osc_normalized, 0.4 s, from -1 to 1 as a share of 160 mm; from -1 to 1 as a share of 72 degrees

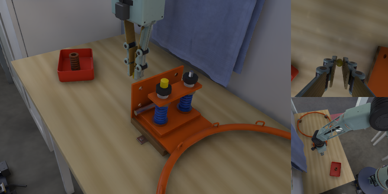R 505 725 78, 1 0 -100, 99 14 1, 16. Camera 1007 358 465, -61 50 -62, 60 80 5

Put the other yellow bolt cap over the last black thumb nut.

[0.337, 0.059, 0.408, 0.000, 0.000, 0.000, 1.00]
